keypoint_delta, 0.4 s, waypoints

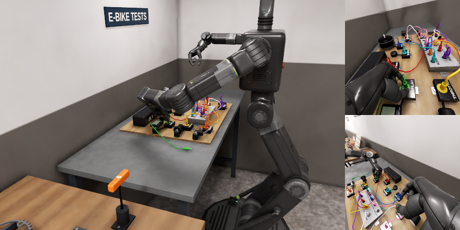R 148 307 1768, 8 82 -57, -99 0 -15, 12, tips 15 28 124, 15 66 125, 6 43 74, -10 40 66, -21 39 59. L -41 540 1385, 44 90 2, 0 2 -100, 9, tips 16 -30 124, 15 -64 125, 7 -44 69, -10 -41 62, -22 -40 56. Base. Camera 1421, -1 35 94, 100 2 0

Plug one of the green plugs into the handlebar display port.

R500500500501500499501501499t500500500i500500500m500500500r500500499l501500500 L524485490471514526452515513t499500500i500501500m500500503r500500504l500500503 B500500500
